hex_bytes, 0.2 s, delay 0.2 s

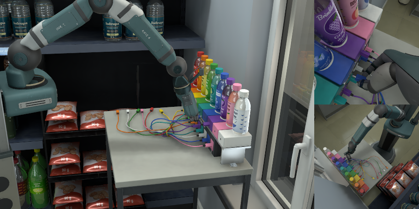R 160 639 1385, 25 75 61, 15 59 -79, 2, tips 15 35 124, 16 59 125, 6 45 62. Base. Camera 752, 1 39 92, 100 -1 0

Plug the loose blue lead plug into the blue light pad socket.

83080381A7EB7E78FDFFF800800800800800800800800800800800800
